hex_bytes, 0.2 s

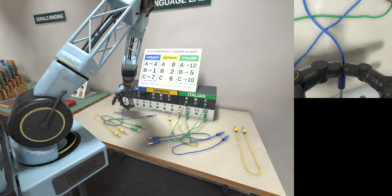R -166 434 947, -17 98 13, -74 -21 64, 0, tips 0 -12 157, 30 99 175, 0 9 160, -30 104 172. Base. Camera 501, -1 36 93, 100 2 0

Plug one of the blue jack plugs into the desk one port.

7FAA228D77578F5651FFF8008008008007D78168008008008007E280E800800800
